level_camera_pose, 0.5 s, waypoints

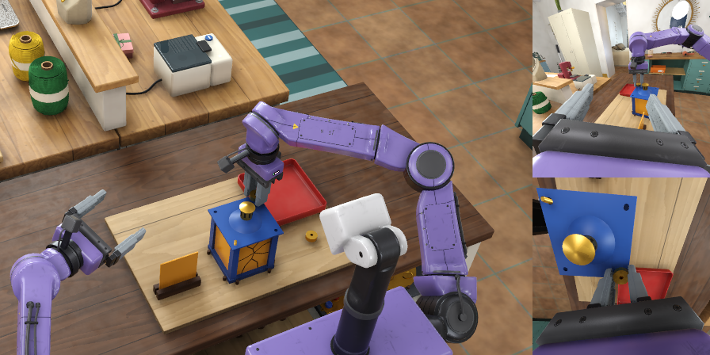R 124 1410 1324, 0 100 0, -67 0 74, 26. L -145 1258 1100, 59 7 81, 76 29 -58, 94. Camera 1566, 7 71 70, 99 -10 0
R531852581500600500433500574026 L464814525559507581576529442094

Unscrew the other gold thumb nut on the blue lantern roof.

R531852581500600500405500468012
